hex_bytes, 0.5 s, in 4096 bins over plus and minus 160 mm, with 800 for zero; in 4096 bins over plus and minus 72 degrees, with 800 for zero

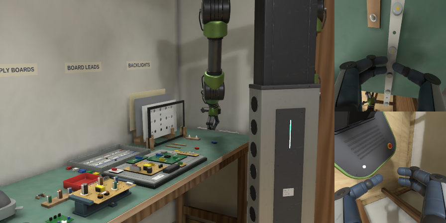R 568 712 1639, -67 74 2, -71 -65 28, 28, tips 0 -23 129, 12 22 131, -12 22 131. L 270 426 2044, -6 100 -4, 54 7 84, 8, tips 0 13 129, 12 -13 130, -12 -13 131. Base. Camera 1267, 0 15 99, 100 2 0

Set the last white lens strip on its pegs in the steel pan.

800800800800800800C6880080080080080080080080080074B1507D5923880A3CFFF800800800800800800800800800800800800
